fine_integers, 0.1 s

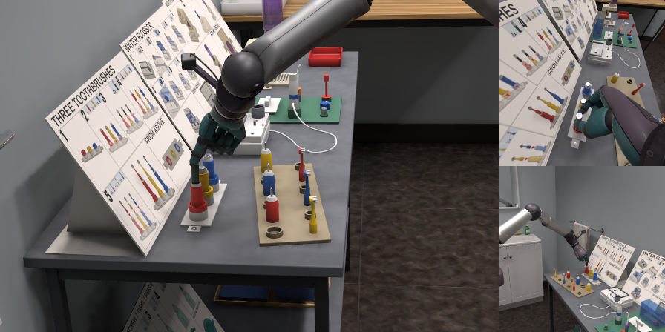R 747 -105 127, 55 -1 -84, -34 -91 -21, 1, tips 15 36 124, 16 60 125, 6 45 63, -10 43 56, -22 42 51. Base. Camera 817 1308 718, -11 -91 -40, -99 14 -5
74698,-10517,12741,-28476,6054,-8483,148,1533,3585,12418,1561,5980,12545,646,4487,6307,-1007,4272,5582,-2185,4195,5108,0,0,0

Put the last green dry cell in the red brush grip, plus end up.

74614,-10674,12514,-28661,6011,-8536,40,1639,4649,12068,1751,4804,12155,641,4486,6293,-1040,4218,5618,-2145,4200,5125,0,-11,0
